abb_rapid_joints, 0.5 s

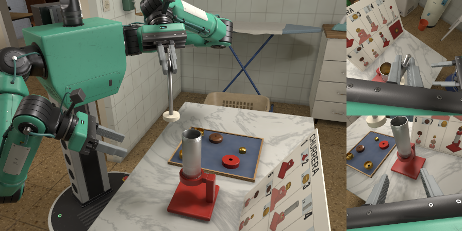R joints 38 25 -6 113 72 -91 159, 613 -178 233, 41 75 -53, 88 -48 0, 59. L joints 98 23 -69 102 -117 77 49, 647 -34 403, 68 -41 -61, -51 -86 0, 11. Torso joints 572. Base. Camera 1165 -476 633, -67 58 -47, 67 74 -3
T_ROB_R: MoveAbsJ [37.6,25.3,-6.1,112.6,72.4,-90.6,158.8], vmax, fine, tool0;
T_ROB_R: g_MoveTo 59.2;
T_ROB_L: MoveAbsJ [97.7,23.0,-68.6,102.4,-117.3,77.1,49.0], vmax, fine, tool0;
T_ROB_L: g_MoveTo 11.5;
Set_torso [571.8];
Set_base [0.0,0.0,0.0];

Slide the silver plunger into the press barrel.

T_ROB_L: MoveAbsJ [96.4,22.8,-68.8,96.4,-117.3,73.7,43.6], vmax, fine, tool0;
T_ROB_L: g_MoveTo 0.0;
Set_base [0.0,-0.1,0.0];
